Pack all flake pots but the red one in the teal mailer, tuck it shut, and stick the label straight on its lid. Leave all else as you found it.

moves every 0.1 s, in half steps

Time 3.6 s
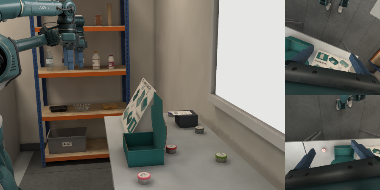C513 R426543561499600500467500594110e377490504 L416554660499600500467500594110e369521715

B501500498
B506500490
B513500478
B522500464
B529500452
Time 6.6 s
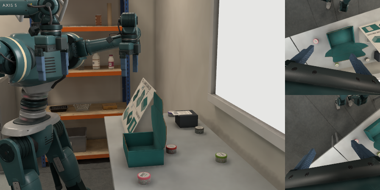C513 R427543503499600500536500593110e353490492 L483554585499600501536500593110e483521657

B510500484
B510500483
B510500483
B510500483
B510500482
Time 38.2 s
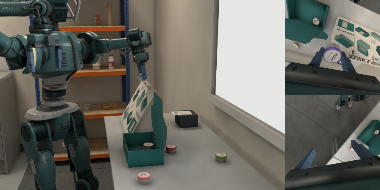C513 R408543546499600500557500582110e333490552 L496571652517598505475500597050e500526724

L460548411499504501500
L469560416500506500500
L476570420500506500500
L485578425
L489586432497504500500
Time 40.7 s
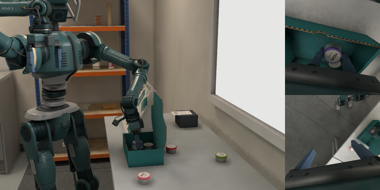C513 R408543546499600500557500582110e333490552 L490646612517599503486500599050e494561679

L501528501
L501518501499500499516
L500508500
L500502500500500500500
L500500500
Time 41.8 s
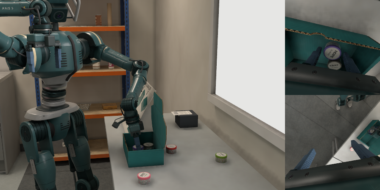C513 R408543546499600500557500582110e333490552 L489646612517599502486500599066e494562679

L494428500500504500500
L493412502500508497500
L493404504498514496500
L496398510498520496500
L496398516498524493519
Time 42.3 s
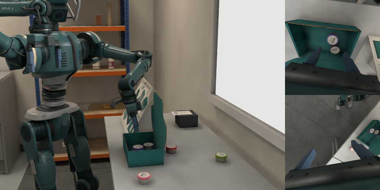C513 R408543546499600500557500582110e333490552 L488621614520598498499502600066e499550684

L498396517498526493500
L501396520498526493500
L502398524498526493500
L504398528498526493500e507438542
L507398531498526493500
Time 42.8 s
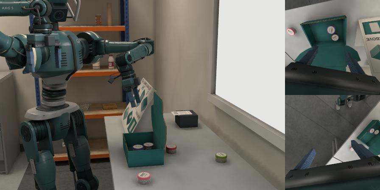C513 R408543546499600500557500582110e333490552 L489593620526596490524504597085e502534694

L510402534498524493500
L511404535498524493500
L512402536500526492500
L513402539500526492500
L513404542498524493500
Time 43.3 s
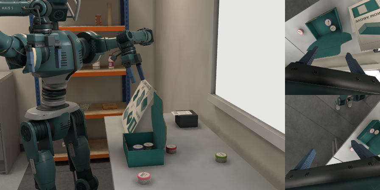C513 R408543546499600500557500582110e333490552 L491570629529594483544503590085e502521710

L514404543498524493500
L517408543500526494500
L517412543500524494500
L515418542498522493500
L512438534500516494500
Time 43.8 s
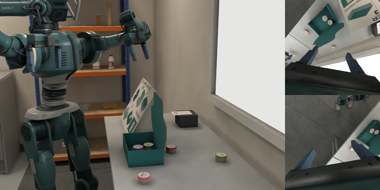C513 R408543546499600500557500582110e333490552 L496544641530592473565501576085e498515725

L509460520500510497500
L506482508
L501494501500502500500
L500500500
hold
hold
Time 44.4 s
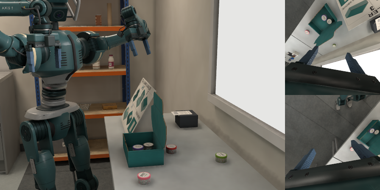C513 R408543546499600500557500582110e333490552 L497540643530591472567501574085e496515728

hold
hold
L500502500
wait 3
B500499501
B500497505
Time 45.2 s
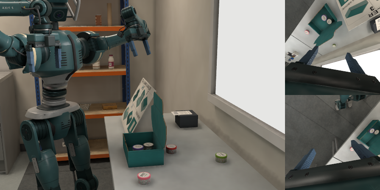C513 R408543546499600500557500582110e333490552 L497540643530592473567501574085e496515728

B501494510
B501491516
B501488521
B501485526
B501482531
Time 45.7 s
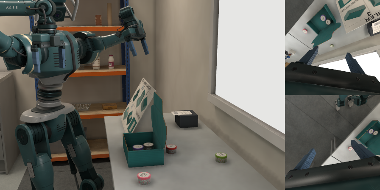C513 R413543543499600500550500586110e338490544 L495540646531591475561501579085e489515731

B502479536
B502477541
B503474544
B503472548
B503470553
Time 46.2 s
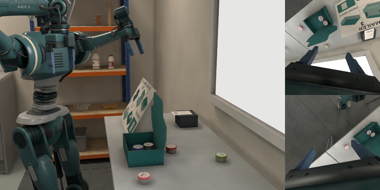C513 R425543538499600500538500593110e351489527 L491540652535591479550501587085e472515735

B503468557
B504466559
B504464561
B504463564
B504462567
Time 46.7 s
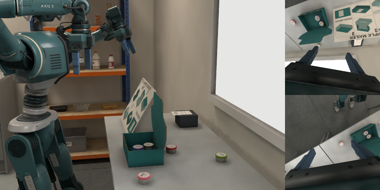C513 R444543533499600500516500599110e374489507 L483540659539591488529501596085e446515736

B505462568
B505460570
B505460569
B505460570
B505460570
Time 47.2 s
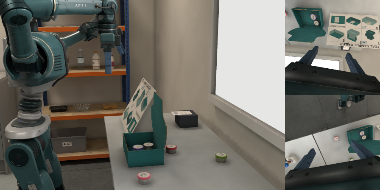C513 R469543534499600500488500599110e406489490 L471540666540591499501501600085e417515730

B505461569
B504461568
B504462567
B504463565
B504464563
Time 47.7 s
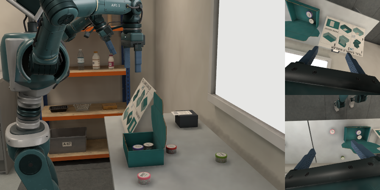C513 R490543541499600500464500593110e440489483 L459540669539591509476501597085e391515718

B504465561
B504466558
B504469554
B503471551
B502473547
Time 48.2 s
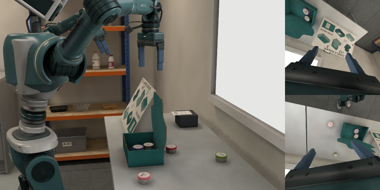C513 R506543550499600499445500584110e469489483 L449540669537591517457501590085e372515703

B502476542
B502479537
B502481533
B501483529
B501486524
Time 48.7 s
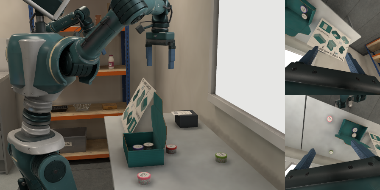C513 R514543557499600499435500576110e488490486 L443540668534592521446501584085e361515691

B501490518
B501493512
B500496507
hold
hold
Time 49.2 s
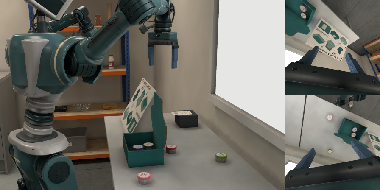C513 R516543559500600500433500574110e493490488 L441540668533591523443501582085e359515687

hold
L500500500
hold
hold
hold
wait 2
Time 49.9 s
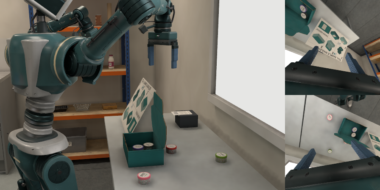C513 R516543559500600500433500574110e493490488 L441540668533592523443501582085e359515687

R504500498501502499500
R511498494503504500500
R521496487506508500500
R532498481510512498500e495518476
R540498477513516498500e492520471
